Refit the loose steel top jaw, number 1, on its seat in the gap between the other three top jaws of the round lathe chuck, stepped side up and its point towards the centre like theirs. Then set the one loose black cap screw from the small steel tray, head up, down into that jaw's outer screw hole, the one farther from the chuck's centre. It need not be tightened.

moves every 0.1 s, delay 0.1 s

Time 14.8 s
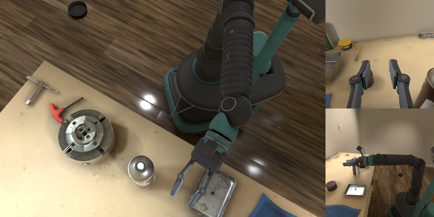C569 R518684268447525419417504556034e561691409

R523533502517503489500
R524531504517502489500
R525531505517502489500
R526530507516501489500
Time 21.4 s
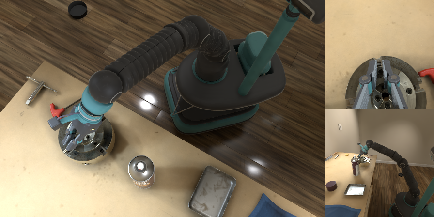C569 R440709306448576461440499580009e528703395

R497502501
R499502502
R501500501
hold
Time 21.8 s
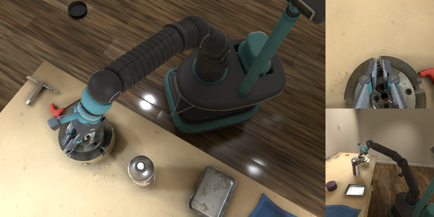C569 R439710307448576461440500580009e528703395

hold
R500500500
hold
hold
R500500500500500500510
R500500500500500500506
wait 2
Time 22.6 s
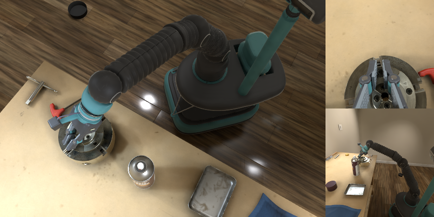C569 R439709306448576461440500580011e528703395

hold
hold
R500496500
R500490500
